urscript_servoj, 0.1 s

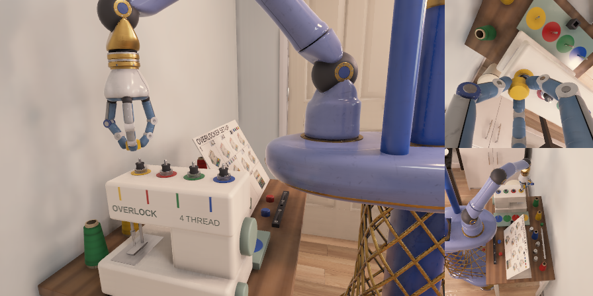R joints -24 36 23 87 -16 60 -134, 457 330 303, 1 0 -100, -100 -9 -1, 23, tips 0 -19 146, 17 10 146, -17 10 146. Torso joints 592. Base. Camera 88 794 414, 33 -91 -23, -94 -33 -4
servoj([-0.4186, 0.6297, 0.4070, 1.5165, -0.2819, 1.0488, -2.3324])
rq_move(214)
set_thumb([0.000, -0.019, 0.146])
set_index([0.017, 0.010, 0.146])
set_middle([-0.017, 0.010, 0.146])
set_torso([0.592])
set_base([0.000, 0.000, 0.0000])

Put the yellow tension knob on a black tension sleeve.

servoj([-0.4109, 0.6334, 0.4471, 1.5481, -0.3051, 1.0330, -2.4437])
rq_move(241)
set_thumb([0.000, -0.007, 0.141])
set_index([0.004, -0.001, 0.138])
set_middle([-0.004, 0.001, 0.139])
